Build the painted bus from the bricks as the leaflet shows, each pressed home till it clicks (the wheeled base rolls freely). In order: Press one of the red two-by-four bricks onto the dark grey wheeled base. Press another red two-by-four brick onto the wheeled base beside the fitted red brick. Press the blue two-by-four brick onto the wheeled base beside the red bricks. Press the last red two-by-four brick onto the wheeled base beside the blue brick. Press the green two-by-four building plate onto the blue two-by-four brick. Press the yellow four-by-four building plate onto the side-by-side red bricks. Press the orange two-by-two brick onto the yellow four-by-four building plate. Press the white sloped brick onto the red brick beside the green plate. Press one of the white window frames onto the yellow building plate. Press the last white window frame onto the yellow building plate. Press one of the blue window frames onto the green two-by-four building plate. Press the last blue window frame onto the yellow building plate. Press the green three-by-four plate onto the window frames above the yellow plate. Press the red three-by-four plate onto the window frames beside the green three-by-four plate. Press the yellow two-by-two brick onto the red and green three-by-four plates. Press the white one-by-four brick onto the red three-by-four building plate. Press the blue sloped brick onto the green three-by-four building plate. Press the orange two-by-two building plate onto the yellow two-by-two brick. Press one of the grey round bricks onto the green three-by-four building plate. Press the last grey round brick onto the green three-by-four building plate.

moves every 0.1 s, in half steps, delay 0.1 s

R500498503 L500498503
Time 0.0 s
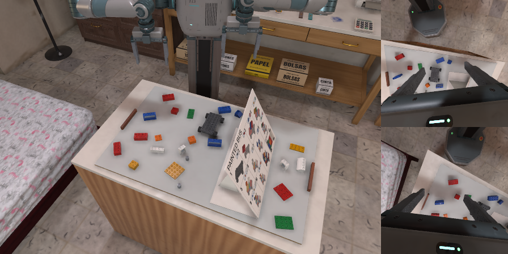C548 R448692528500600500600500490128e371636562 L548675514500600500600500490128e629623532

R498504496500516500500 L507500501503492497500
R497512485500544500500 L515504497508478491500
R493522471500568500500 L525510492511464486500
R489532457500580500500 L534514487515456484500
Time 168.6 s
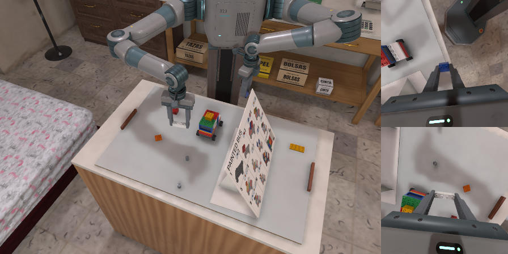C548 R485720458500600499403500525063e421653513 L560724506500600500559500581030e639629492

R609434566503518500500e550460464
R612438566501516498500
R613452567500514500500
R610474567500514500500
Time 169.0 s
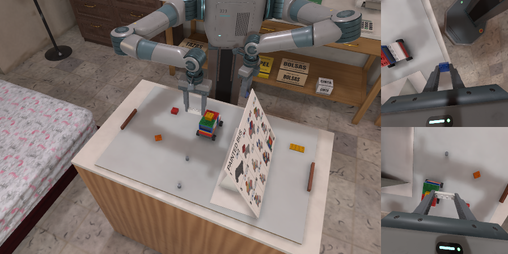C548 R502710468500600499406500535063e429647508 L560724506500600500559500581030e639629493

R592514558
R570552544501508498500
R542570527
R521566515501504498500
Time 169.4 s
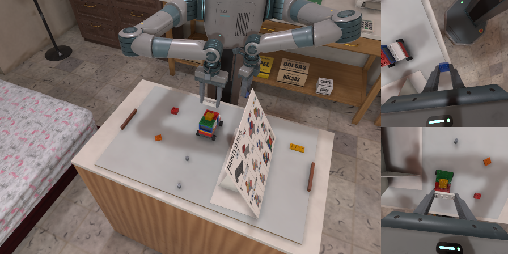C548 R517713476499600500408500540063e437650503 L560724506500600500559500581030e639629493

R509544508
hold
hold
hold
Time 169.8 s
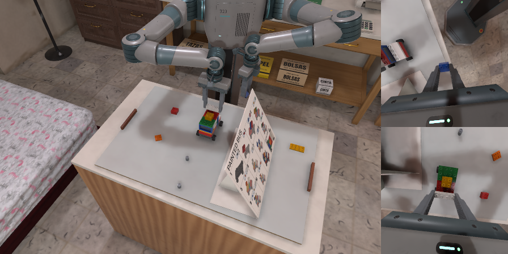C548 R518720477500600500409500541063e438653502 L560724506500600500559500581030e639629493

hold
R500506500
R498514499
R500518500
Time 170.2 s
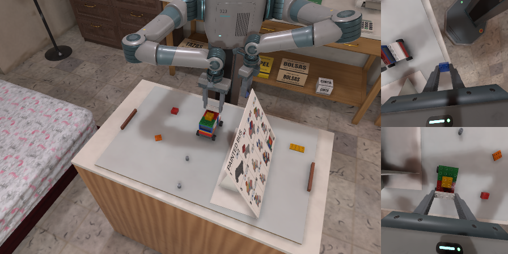C548 R518721477500600500409500541063e438654502 L560724506500600500559500581030e639629493

R499516502
R497510503
R496506505
R496506505
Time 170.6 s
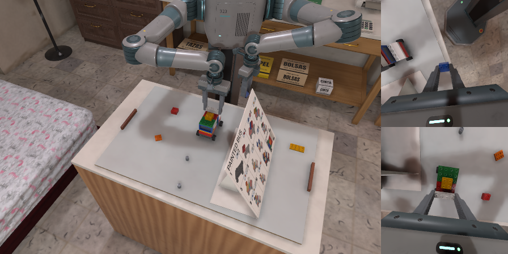C548 R518723477500600500409500541063e437655502 L560724506500600500559500581030e639629493

R499508504
R500516503
R500524503
R500526503
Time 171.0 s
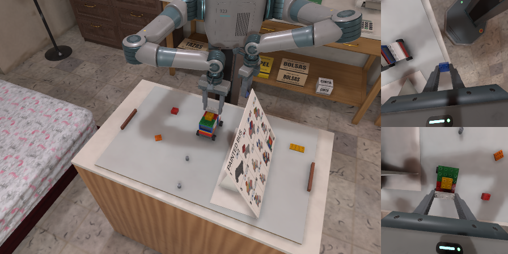C548 R518723477500600500409500541063e438655502 L560724507500600500559500581030e639629492

hold
hold
R499526502
hold
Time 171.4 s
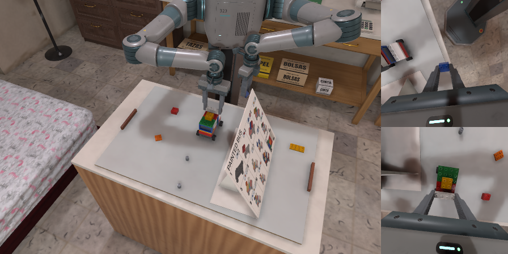C548 R518723477500600499409500541063e438655502 L560724507500600500559500581030e639629492

hold
hold
R499506504
R499490504
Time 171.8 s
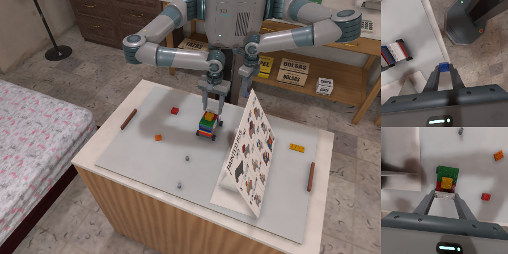C548 R518723477500600500409500541063e437655502 L560724507500600500559500581030e639629492

R500486503
hold
hold
hold
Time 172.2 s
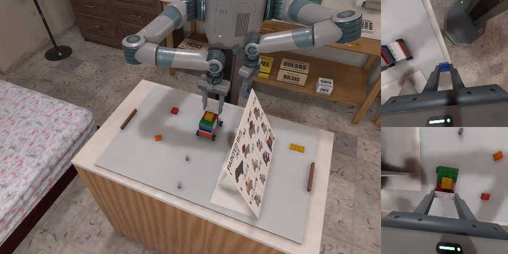C548 R518722477500600500409500541063e437654502 L560724506500600500559500581030e639629493

hold
hold
hold
R500498503
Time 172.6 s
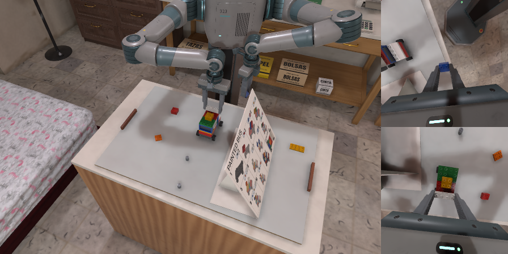C548 R518721477500600500409500541063e437654502 L560724506500600500559500581030e639629493

hold
R499496504
hold
hold
hold
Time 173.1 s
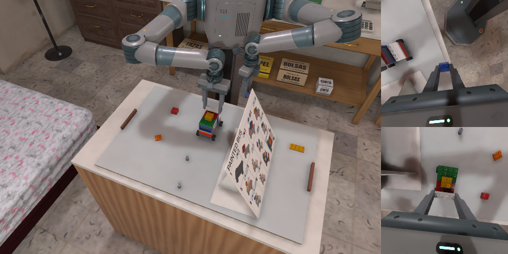C548 R518721477500600500409500541063e437654502 L560724506500600500559500581030e639629493

hold
R500500500
R500502500
R502506501
R502510501
R502512501
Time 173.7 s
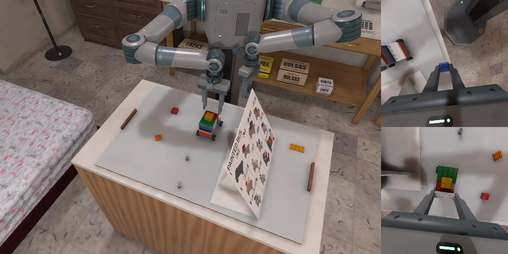C548 R518722477500600500409500541063e437655502 L560724506500600500559500581030e639629493

R497510503
R496506505
R496504505
R499506504 L500498503
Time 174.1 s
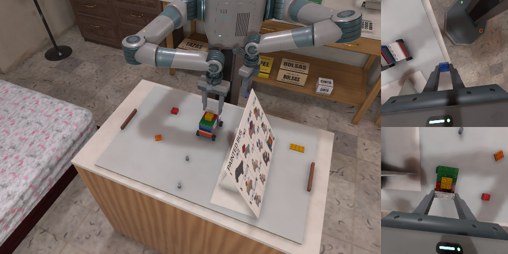C548 R518723477501600500409501541063e437655503 L560724506500600500559500581030e639629493

R500514503
R500520503e505504497
R499522502e504506498
R499516502
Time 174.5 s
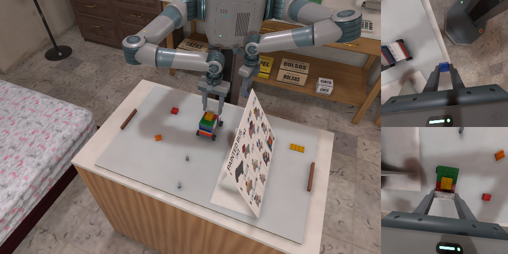C548 R518724477500600500409500541063e437655502 L560724507500600500559500581030e639629493

hold
hold
hold
hold
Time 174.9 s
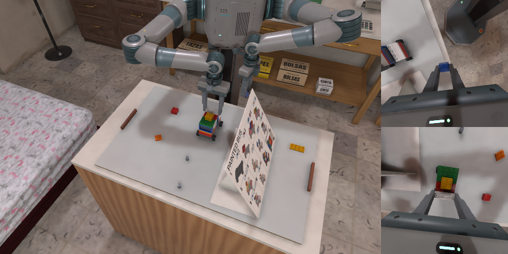C548 R518724477500600500409501541063e437655502 L560724507500600500559500581030e639629492

hold
R499508504
R499500504
hold
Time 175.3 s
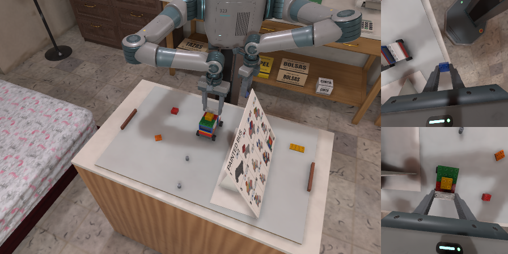C548 R518724477500600500409500541063e437655502 L560724507500600500559500581030e639629492

R500498503500500500511
hold
hold
hold
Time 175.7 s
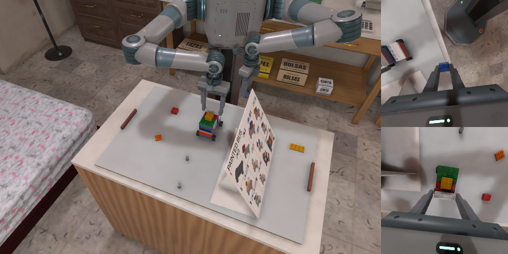C548 R518724477500600500409500541074e437655502 L560724506500600500559500581030e639629492

R500498503
hold
R500494503
R499470502
R488446498 L499496502500496500500
R452442489500506500500 L489480491500474500500
R411456479500516500481 L477464478500448500500e482474503
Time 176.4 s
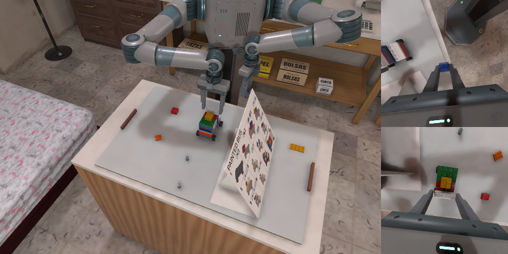C548 R517719477500600500409500541074e435652504 L560724506500600500558500582030e639628492

R381480472500528500500 L450454457500428500500e462468500
R363500468500538500500 L428456436500418500500e443470494
R357514466500548500500 L413462423500416500500
R357522463499556502500 L406470415499414502500
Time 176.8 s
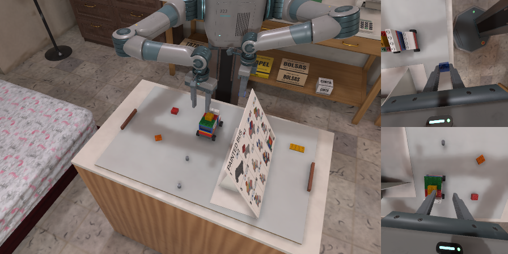C548 R498716472501600500416501555055e421651513 L552717499500600501523499597030e631623492

R359524464500562503500 L406476413497414500500
R360526466500564503500 L406478410497414500500
R363534468499564502500 L405480411497416500500
R369546467499562502500e454518550 L405482411499416502500
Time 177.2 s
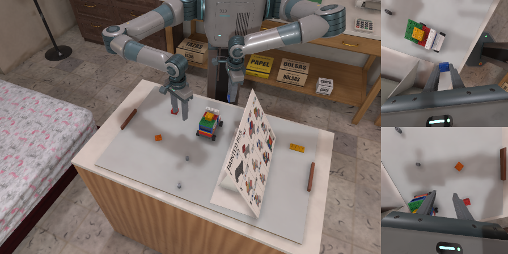C548 R475720466500600500440500580055e411654523 L536713485501600501475499597030e616622490

R384564472499556502500 L405486411499416502500
R403576477499550502500 L406488410497414500500
R433578484499538502500 L409494415497414500500e387514505
R461568491499528502500 L418502423496418502500
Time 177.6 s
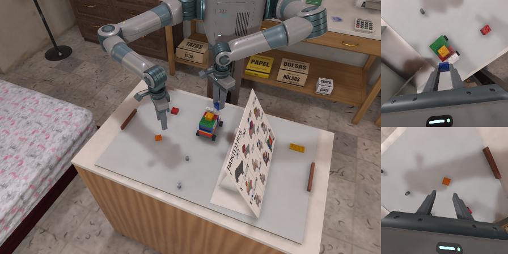C548 R457731461500600500467500594055e406659529 L520711470501600501433500574030e598624490

R483544496 L440518443496430502500
R494522501 L465532466496448502500
L486528486499468502500
L497516495
